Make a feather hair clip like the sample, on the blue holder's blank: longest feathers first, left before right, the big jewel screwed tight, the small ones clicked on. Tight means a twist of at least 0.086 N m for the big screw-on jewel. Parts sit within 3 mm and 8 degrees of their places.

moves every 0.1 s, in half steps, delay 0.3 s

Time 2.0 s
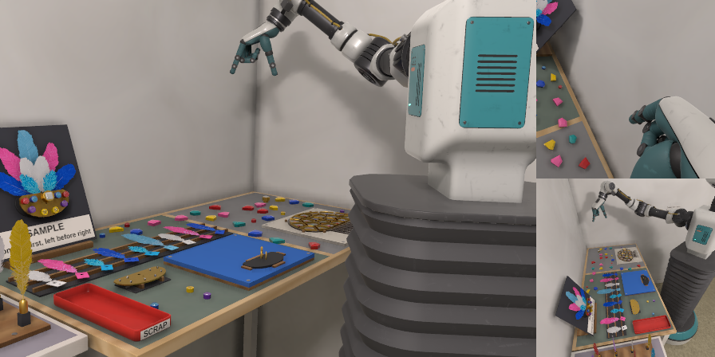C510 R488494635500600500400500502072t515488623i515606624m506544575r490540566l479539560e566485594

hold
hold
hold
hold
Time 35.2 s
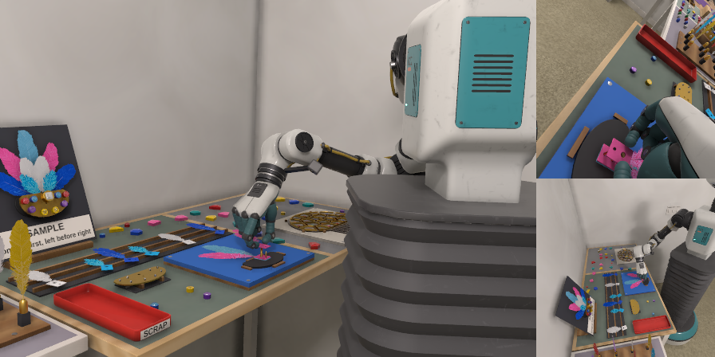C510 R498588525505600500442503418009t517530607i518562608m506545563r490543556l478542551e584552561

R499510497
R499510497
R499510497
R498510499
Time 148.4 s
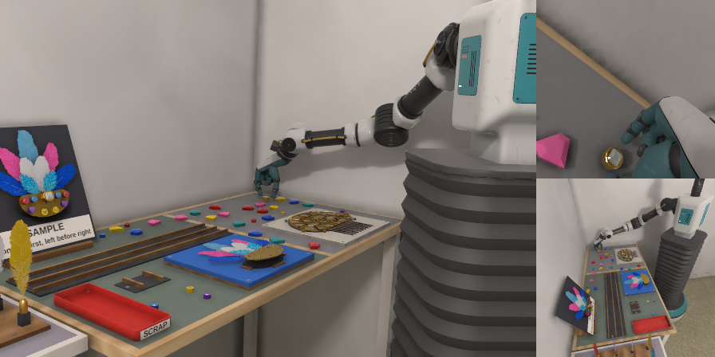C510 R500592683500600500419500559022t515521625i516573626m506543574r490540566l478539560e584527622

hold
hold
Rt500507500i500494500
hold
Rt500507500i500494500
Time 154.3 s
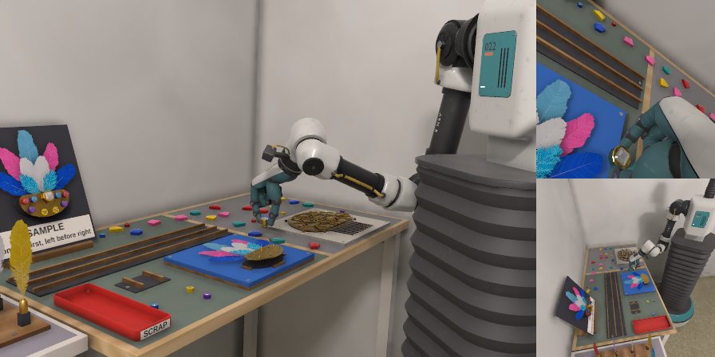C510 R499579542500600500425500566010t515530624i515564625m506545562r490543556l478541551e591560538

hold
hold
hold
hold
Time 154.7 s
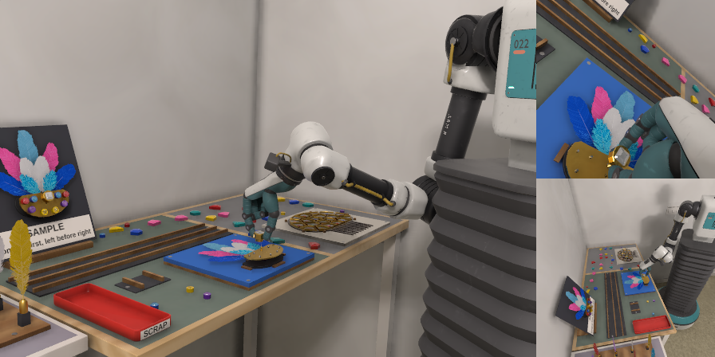C510 R498579523500600501419500559010t515530624i515564625m506545562r490543556l478541551e590560530

hold
hold
hold
hold
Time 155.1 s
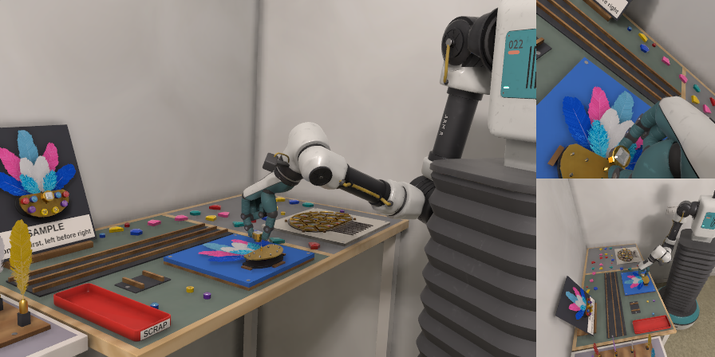C510 R497579525500600500419500559010t515530624i515564625m506545562r490543556l478541551e590560530

hold
R504500497
R506502497
R508502498t500513496
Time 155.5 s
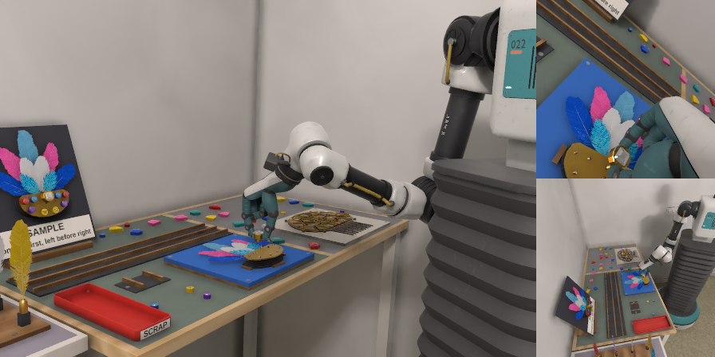C510 R498579525500600500419500559010t515530624i515564625m506545562r490543556l478541551e590560530

R507504499500498500500
R505506498
R505506498
R504506497
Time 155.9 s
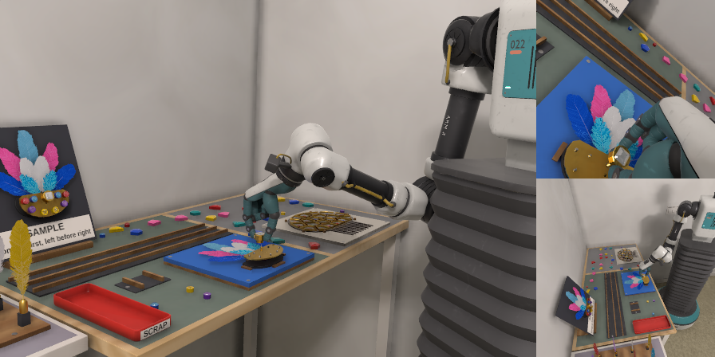C510 R499580525500600500419500559010t515530624i515564625m506545562r490543556l478541551e591560530

R501506498
R501506498
R501506498
R501506498
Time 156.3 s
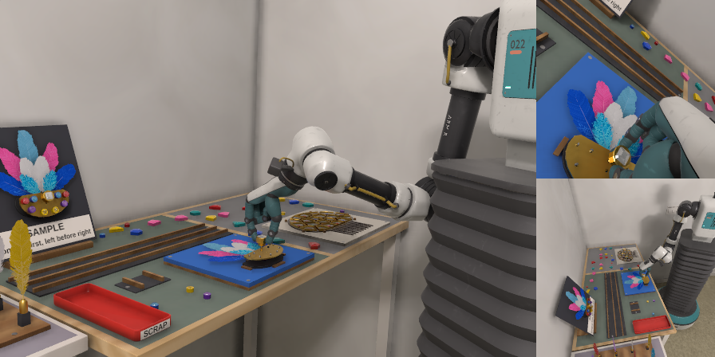C510 R499582525500600500419500558010t514530624i515565625m506545562r490543556l478541551e593561530

R501506498
R501504498
hold
hold
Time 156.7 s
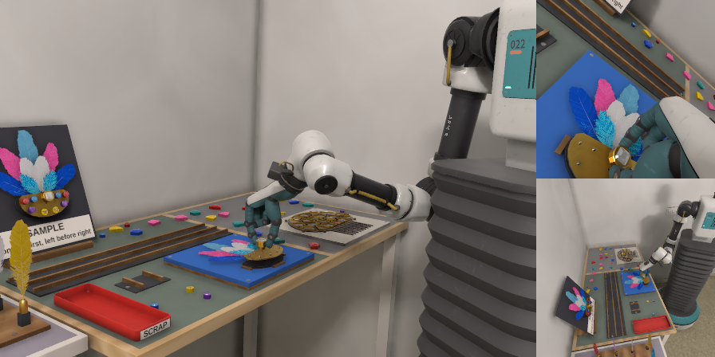C510 R499584525500600500419500558010t514530624i515565625m506545562r490543556l478541551e593561530

Rt501508498i501492498m500500501r500500501l500500501
Rt500497500i500503500m500500502r500499502
Rt499495500i501505500m500500503r500499502l500499502
Rt494497500i505503500r500499502l501499502
Rt489501500i511499500m500500502r500500502
Rt486506500i513494500m500499502r500500502l501500502
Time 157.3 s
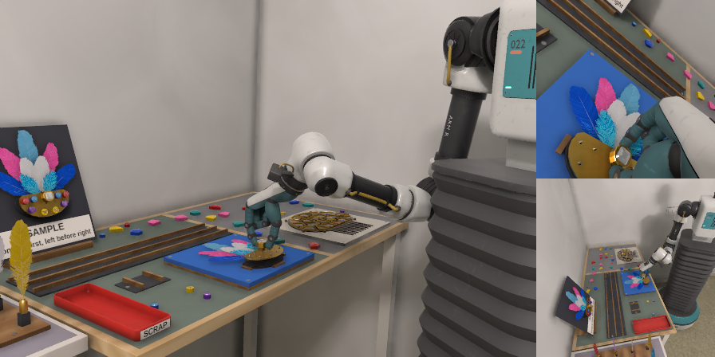C510 R499584525500600500419500558012t514529624i515567625m506545564r490542557l478541552e593561530

Rt490508500i510492500
Rt497509500i503492499r500500501
Rt505511499i496490498m500500501r500500501
Rt510512499i493488497l500500501
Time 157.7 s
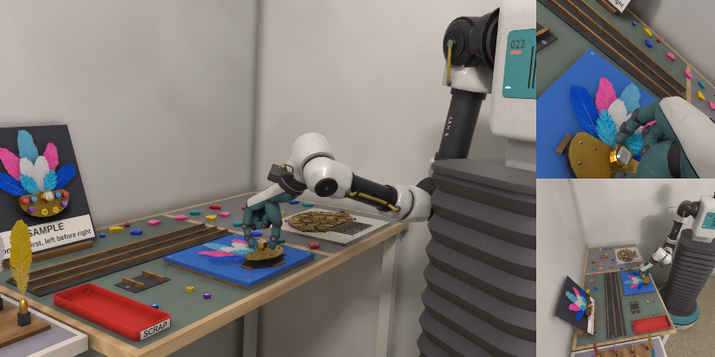C510 R499584525500600500419500558010t501530624i528565626m506545567r490541560l479540554e593561530

Rt511507500i494491498
Rt511506499m500500501
Rt511507499i495492497
Rt511508498i495491496r500500501
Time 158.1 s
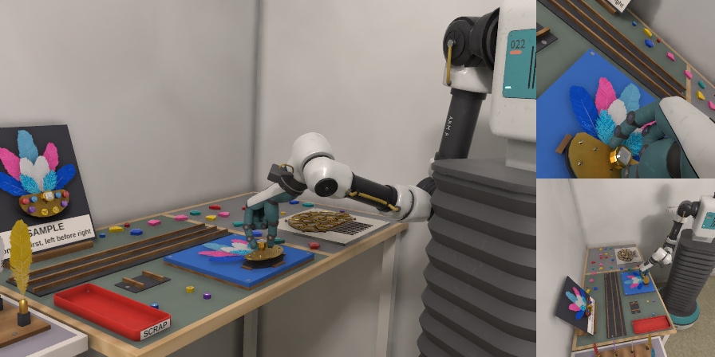C510 R499584525500600500419500558000t501537624i528559626m506545568r490541561l478541555e593561530

Rt511509497i494491496
Rt512510496i494490496
Rt512511496i495489496
Ri496489496
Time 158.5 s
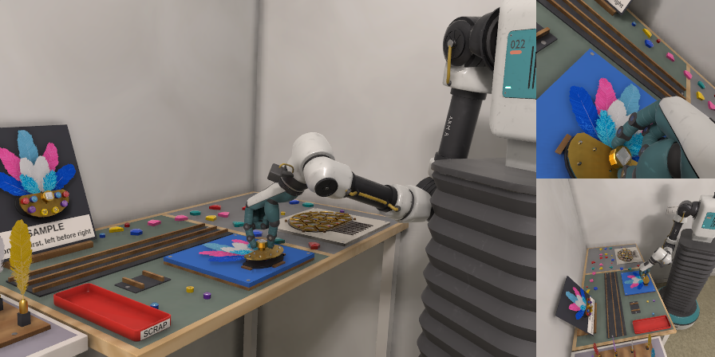C510 R499584525500600500419500558005t505533625i524562626m506545569r490541561l478541555e593561530

Rt508514496
Rt503500500i498501500
Rt502497500i499504500
Rt501496500i499505500
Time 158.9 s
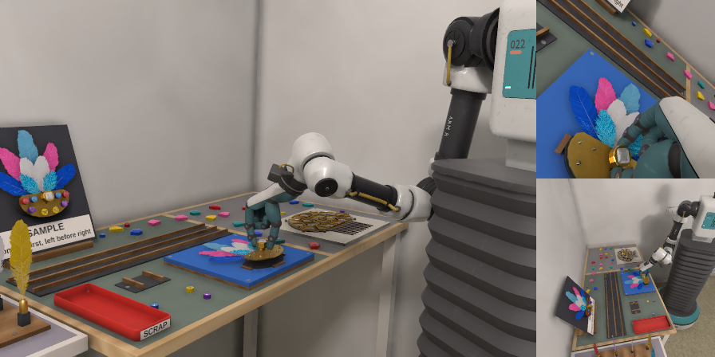C510 R499584525500600500419500558009t513530625i516564626m506545569r490541562l478541555e594561530

Rt498497499i503503499
Rt491500499i509500499
Rt485505500i513495500m500500501
Rt485508500i513493500
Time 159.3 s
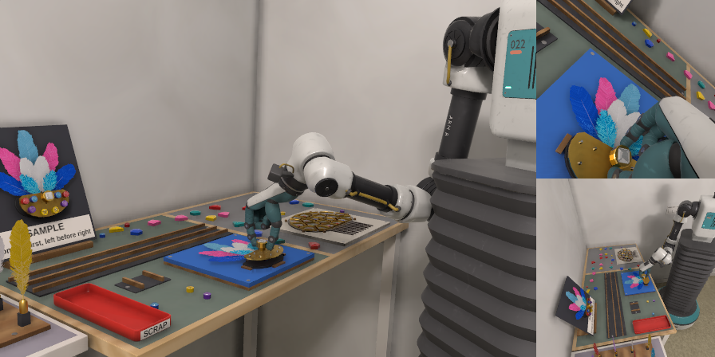C510 R499584525500600500419500558015t515527625i515569626m506545569r490541562l478541555e593561530

Rt493509500i507492500
Rt503510499i499490499
Rt510512499i494488498
Rt510511498i493488496
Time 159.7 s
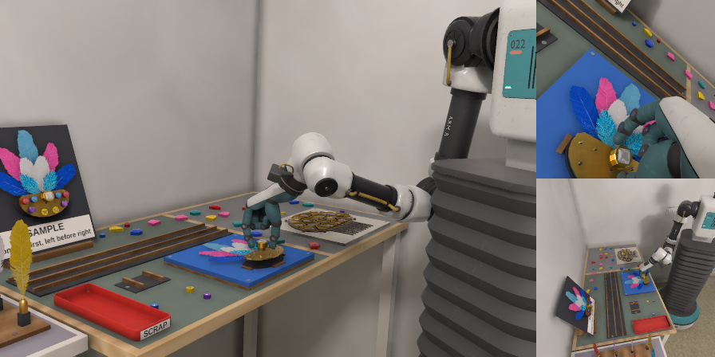C510 R499584525500600500419500558007t499532625i530563625m506545569r490541562l478541555e593561530

Rt511507499i495492497
Rt511506499i495492497
Rt512507498i495492496
Rt512508498i494491496
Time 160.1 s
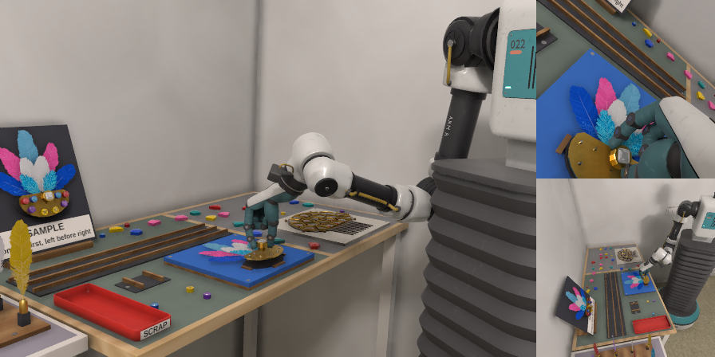C510 R499584525500600500419500558000t501537624i528559626m506545569r490541562l478541555e593561530

Rt512509497i494491496
Rt512511496i494490496
Rt511512496i495489496
Ri496488496
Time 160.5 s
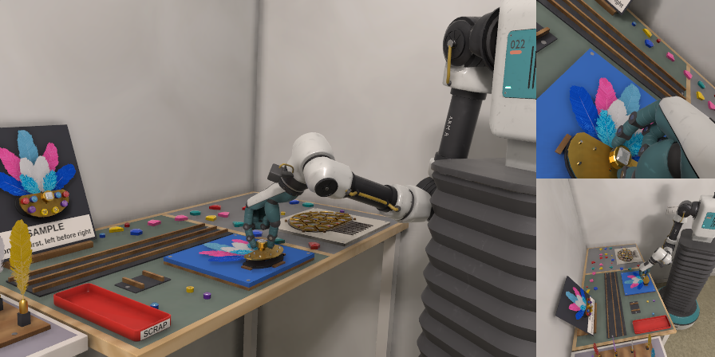C510 R499584525500600500419500558006t506532625i524562626m506545569r490541562l478541555e593561530

Rt508514496
Rt502498499i498503500
Rt501496499i499505500
Rt499496500i501504500
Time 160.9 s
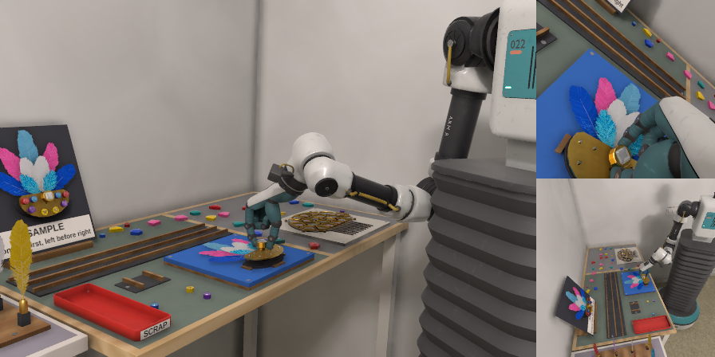C510 R499584525500600500419500558009t514530625i515564625m506545569r490541562l478541555e593561530

Rt493498500i506502500
Rt487503500i512497500
Rt485507500i514494500
Rt490509500i510492500
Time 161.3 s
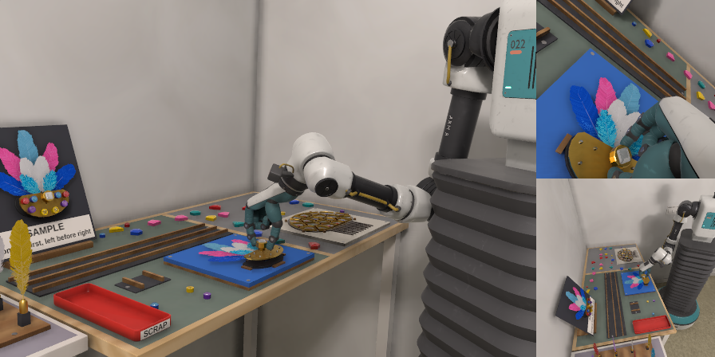C510 R499584525500600500419500558015t515526624i516569625m506545570r490541562l478541555e593561530

Rt499509500i502491499
Rt506511499i495489497
Rt510512498i493488496
Rt511507499i495491497
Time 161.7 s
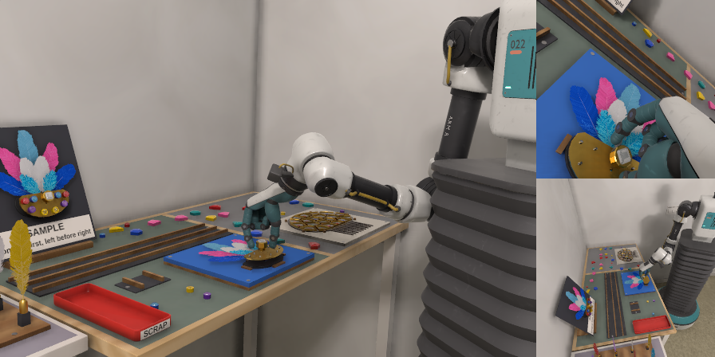C510 R499584525500600500419500558005t499533624i531562626m506545570r490541562l478541555e593561530

Ri495492497
Rt511507499i494492497
Rt511508498i494492497
Rt511509497i494491496
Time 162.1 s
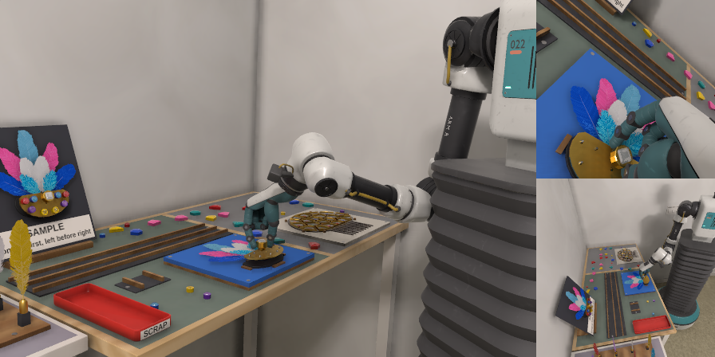C510 R499584525500600500419500558001t502536624i528559625m506545570r490541562l478541555e593561530

Rt511510496i494490496
Rt511512496i495489496
Rt510513496i496488496
hold
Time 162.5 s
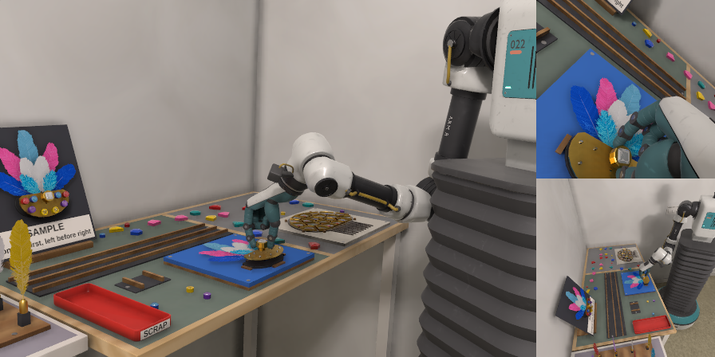C510 R499584525500600500419500558007t508532625i522563626m506545570r490541562l478541555e593561530

Rt503500499i498501500
Rt501497499i499504500
Rt500496499i499505500
Rt496498500i504503500
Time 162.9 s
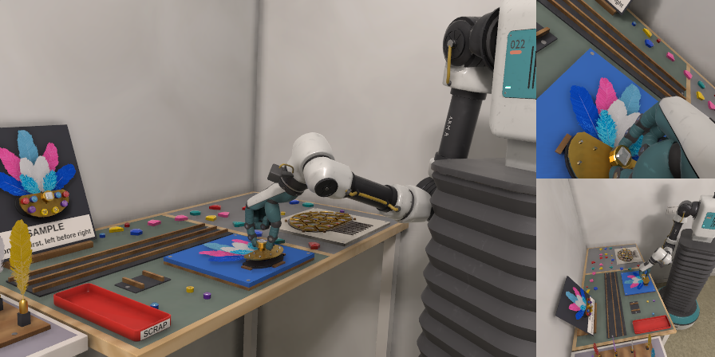C510 R499584525500600500419500558010t515530625i515564625m506545570r490541562l478541555e593561530

Rt489501500i510499500
Rt485506500i514494500
Rt486508500i512492500
Rt495509500i505492499
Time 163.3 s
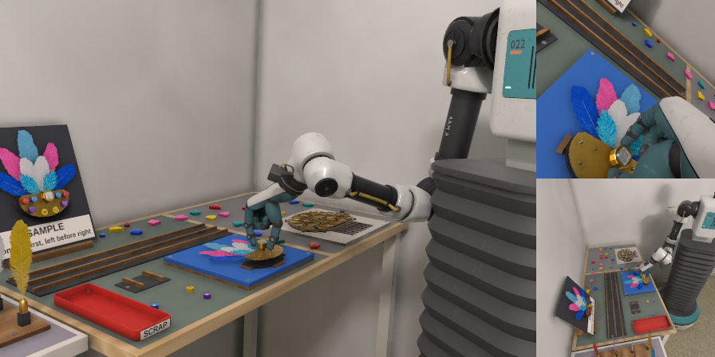C510 R499584525500600500419500558016t513526624i517569626m506545570r490541562l478541555e593561530

Rt505511499i498490498
Rt510512499i493488497
Rt511507500i494491498
hold
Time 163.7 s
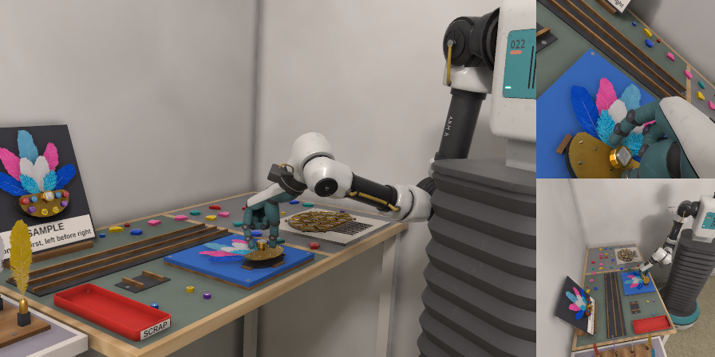C510 R499584525500600500419500558002t499535624i530560625m506545570r490541562l478541555e593561530

Rt511507499i495492497
Rt511508498i495491496
Rt512509497i494491496
Rt512510496i494490496
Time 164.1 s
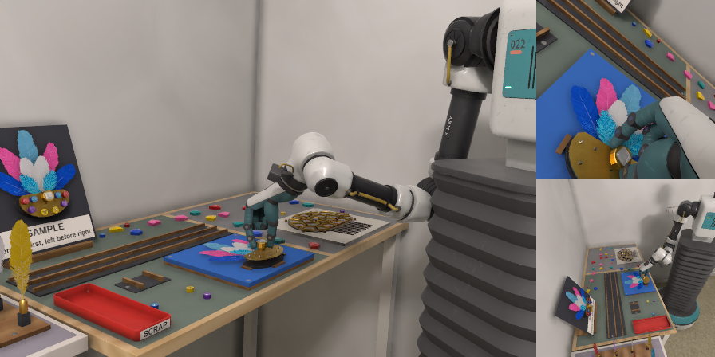C510 R499584525500600500419500558002t503535625i527560626m506545570r490541562l478541555e593561530

Ri494490496
Rt510512496i495489496
Rt509513496
Rt504500500i498500500
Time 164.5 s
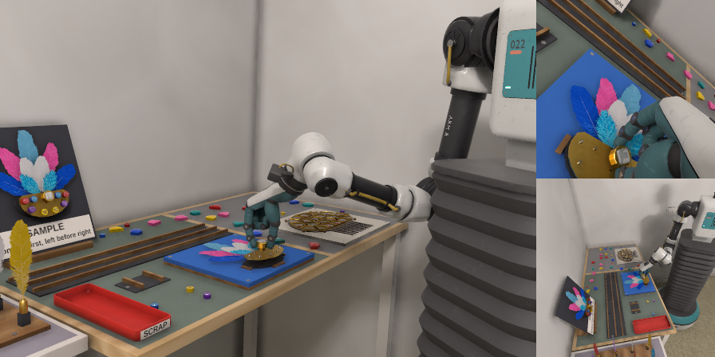C510 R499584525500600500419500558008t509531625i521563626m506545570r490541562l478541555e593561530

Rt502498499i499503500
Rt501496499i499505500
Rt498497499i501503499
Rt491499500i507501500
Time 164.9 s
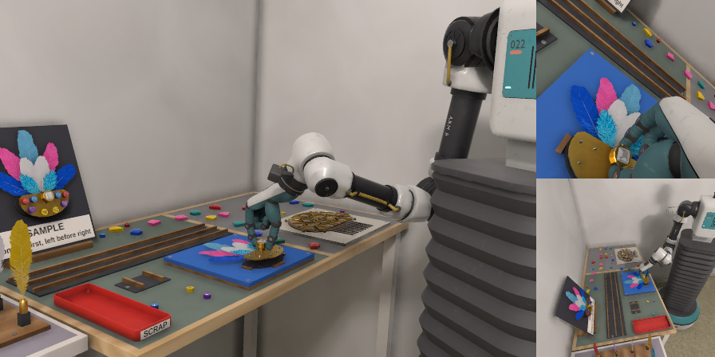C510 R499584525500600500419500558011t515529625i515566626m506545570r490541562l478541555e593561530

Rt486504500i513496500
Rt486508500i514493500
Rt492509500i508492500
Rt500510500i500491499
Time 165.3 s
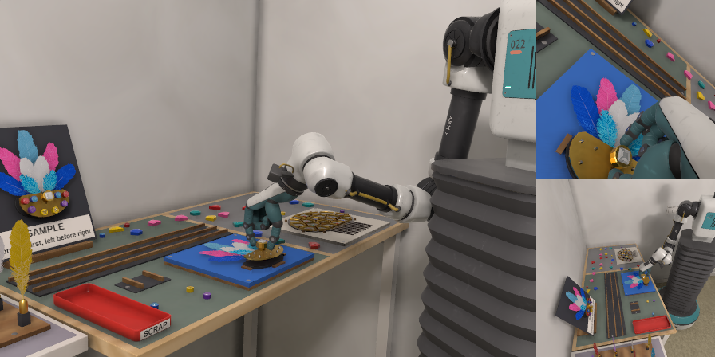C510 R499584525500600500419500558015t510526624i520569626m506545570r490541562l478541555e593561530

Rt508511499i495488497
Rt510511498i493488496
Rt511507499i494491497
Ri494492497
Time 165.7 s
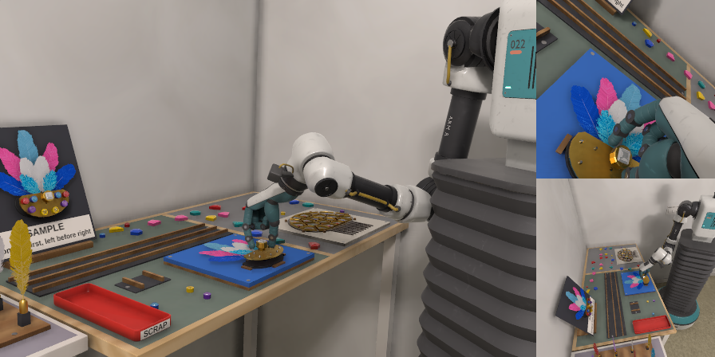C510 R499584525500600500419500558000t500536624i530559625m506545570r490541562l478541555e593561530

Rt512507499
Rt512508498i495491496
Rt512509497i494491496
Rt512510496i494490496
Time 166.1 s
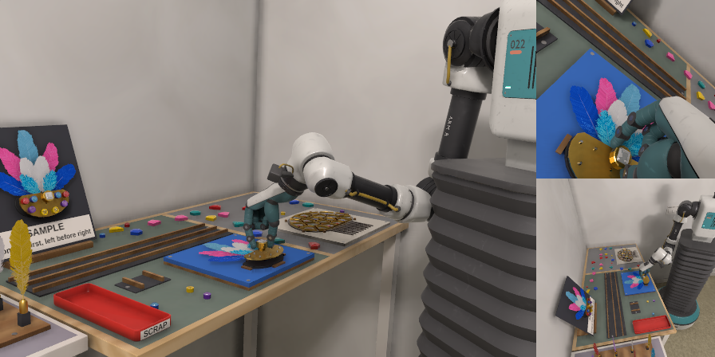C510 R499584525500600500419500558003t503535624i526560626m506545570r490541562l478541555e593561530

Rt511512496i495489496
Ri496488496
Rt507514496
Rt502499499i498502500
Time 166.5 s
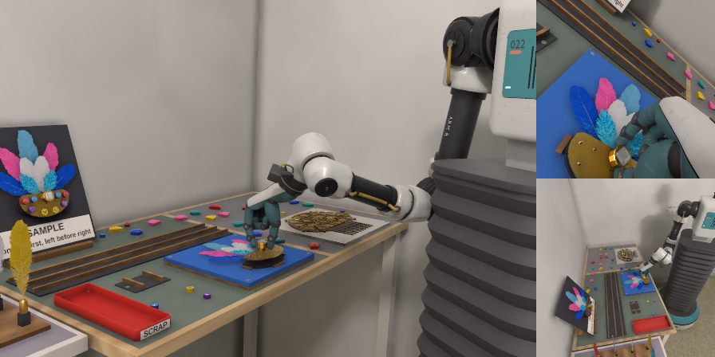C510 R499584525500600500419500558009t511531625i520564626m506545570r490541562l478541555e593561530

Rt501496499i500505500
Rt500496500
Rt494498500i505502500
R501498498t488502500i511498500
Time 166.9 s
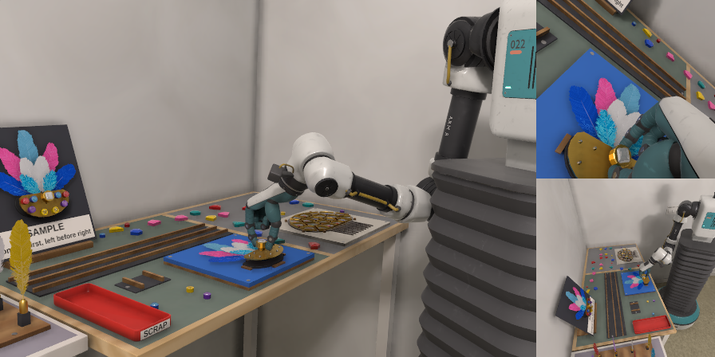C510 R499584525500600500419500558011t515529624i515566626m506545570r490541562l478541555e593561530

Rt484507500i514494500
Rt489508500i511492500
Rt497509499i503492499
Rt505511499i496490498
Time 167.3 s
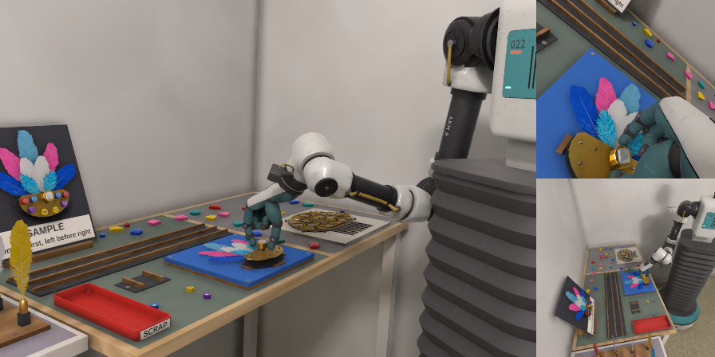C510 R499584525500600500419500558014t507527624i523568626m506545570r490541562l478541555e593561530

Rt510512499i493488497
Rt511507500i495491498
Ri495492497
Rt511507498i495492496
